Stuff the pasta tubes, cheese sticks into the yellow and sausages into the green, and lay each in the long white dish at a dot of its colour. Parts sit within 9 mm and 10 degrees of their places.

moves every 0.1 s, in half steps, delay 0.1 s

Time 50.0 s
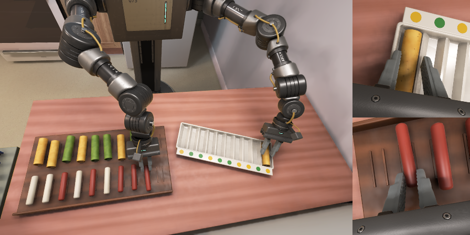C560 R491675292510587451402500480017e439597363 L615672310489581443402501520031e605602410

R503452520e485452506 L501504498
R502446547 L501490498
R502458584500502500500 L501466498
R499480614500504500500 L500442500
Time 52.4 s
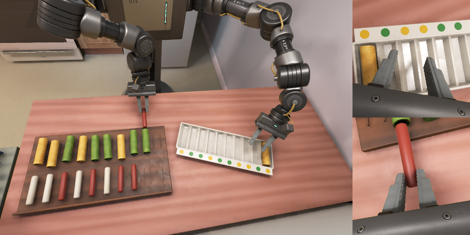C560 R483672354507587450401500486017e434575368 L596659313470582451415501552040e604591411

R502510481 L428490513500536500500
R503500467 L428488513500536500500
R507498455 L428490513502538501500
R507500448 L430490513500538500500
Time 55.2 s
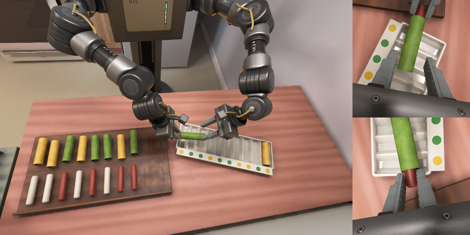C560 R521660322549587500500501400017e437585365 L543652323443582498496500600040e578584397

hold
R498500499501500498500
hold
R500500500
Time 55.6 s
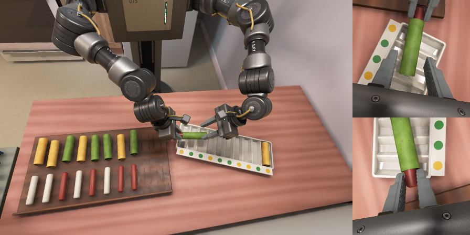C560 R521660322550586502504500400017e439586365 L543651323443582498496500600040e578584397

hold
L494502501
L489510502
L477522500
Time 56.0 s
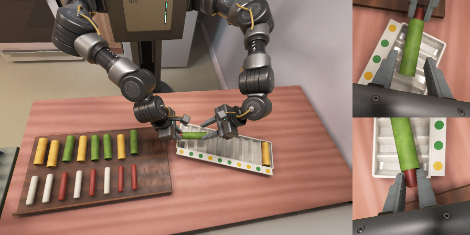C560 R522660322550586502504500400017e439587365 L542652323443582498496500600040e578584397

L468536499
L464538498
L470532500
L480520500
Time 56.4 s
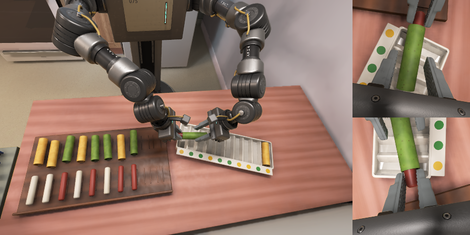C560 R522660322550586502504500400017e439587365 L537658323443582498496500600040e577587396

L492510501
L497504500500500500483
hold
hold
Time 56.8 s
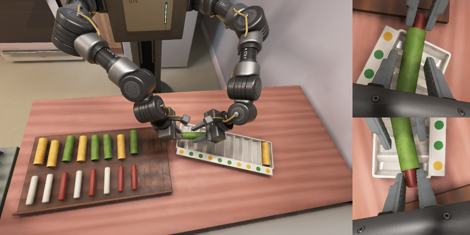C560 R522660322550586502504500400017e439587365 L535660323443582498496500600039e576588395

hold
hold
hold
R499500502499500502513
hold
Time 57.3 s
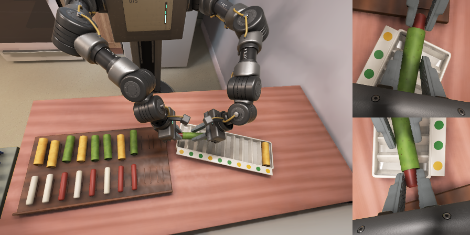C560 R522660322550586502503500400017e439587365 L535660323443582498496500600027e576588395

hold
hold
hold
L500500500
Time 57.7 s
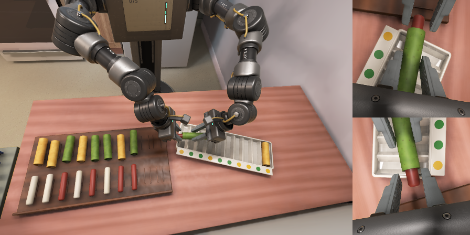C560 R521660322550587502504500400030e439586365 L535660323443582498496500600027e576588395

R494502501
R483508500
R470514497
R460518497
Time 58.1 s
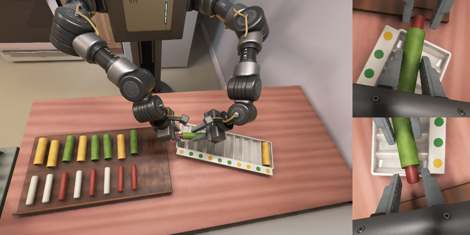C560 R520661322550587502504500400030e438586365 L535660322443582498496500600027e576589395

R462514491
R475508484
R492500477
R507500478
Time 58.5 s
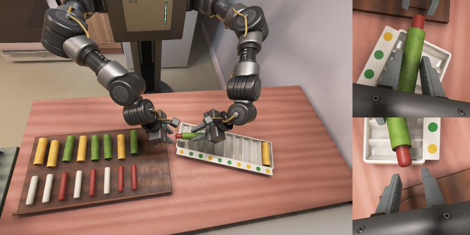C560 R513663320550587502503500400030e432587363 L535660322443582498496500600027e576589395

R516500485
R523500492
R527498498
R530498500
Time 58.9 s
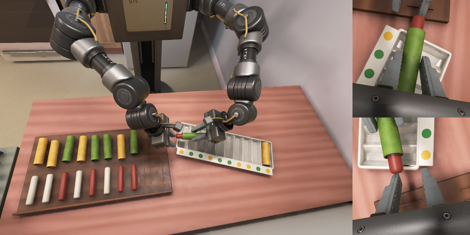C560 R517663317550587502504500400030e437589364 L535660322443582498496500600027e576589395

R532496501500500500500
R532496501
R516498502 L509498502
R490500500 L524498501
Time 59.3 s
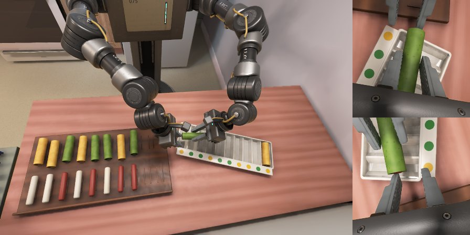C560 R522662317550587502504500400030e443590365 L535660322443582498496500600027e576588395

R459500491500512500500 L549496495499488502500
R432498477500530500500 L574494488499466502500
R417500465500548500500 L596490482500448500500
R409500458500558500500e406484489 L608486479500438500500
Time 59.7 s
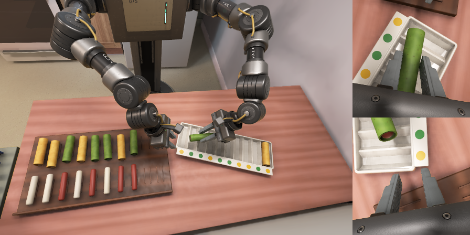C560 R514663314550587496492500400030e437589364 L545660321443582490483500599027e581588397

R407500457500564500500 L614486476500436500500
R402502454500566500500 L616486475500434500500
R402502454500566500500 L618488476500432500500
R401502455500564500500 L616486475500434500500
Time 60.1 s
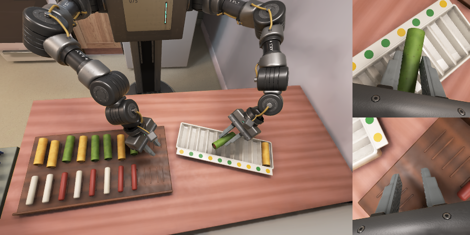C560 R496663306544587476452500412030e421587362 L567657317452582468444500583027e595588405

R403500456500564500500 L617488478500434500500
R401502458500564500500 L618486479500434500500
R400502457500564500500 L617488481501434498500
R400502457499564502500 L613488480501436498500
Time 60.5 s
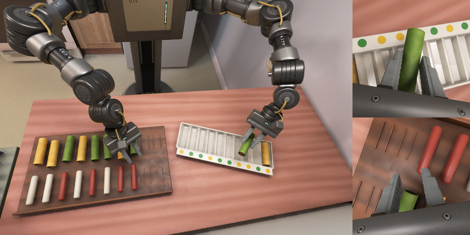C560 R478663298531587460420501439030e410587362 L589655312470582451414499551027e603588411

R403502459499562502500 L594490486500448500500
R406502462502560501500e493496502 L567494491498462499500
R423506469502550501500 L542496494498478499500
R452516481500532500500
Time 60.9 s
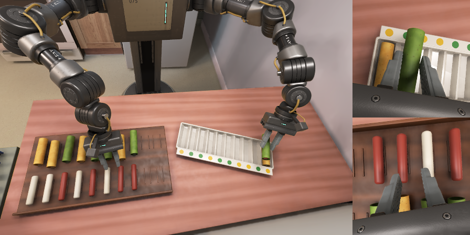C560 R460664290513587452403501475030e406587363 L605653310487582444402500522027e604588412

R476522492499516502500
hold
L497498500500500500500
hold
